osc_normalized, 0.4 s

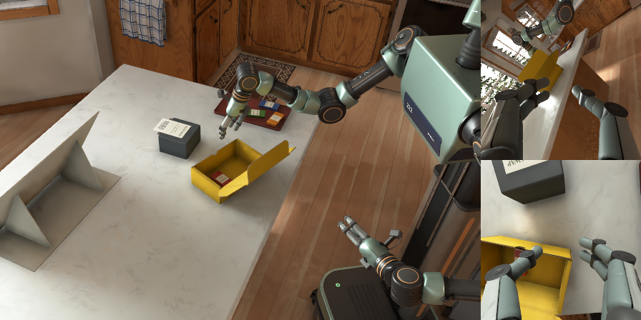R 630 -306 1030, 22 -9 -97, -65 -75 -8, 56, tips 0 -37 145, 12 36 146, -12 36 147. L 384 215 1088, 19 -96 -22, -63 5 -77, 34, tips 0 26 145, 12 -25 147, -12 -25 146. Base. Camera 863 970 2073, -16 -72 -67, -98 18 4

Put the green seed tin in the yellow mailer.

[-0.289, -0.526, -0.027, -0.051, 0.043, 0.239, 0.11, 0.000, 0.000, 0.000, 0.000, 0.000, 0.000, 0.000, 0.000, 0.000, -0.001, -0.002, 0.001, 0.000, 0.000, 0.000, 0.45, 0.000, 0.000, 0.000, 0.000, 0.000, 0.000, 0.000, 0.000, 0.000, 0.000, 0.000, 0.000]
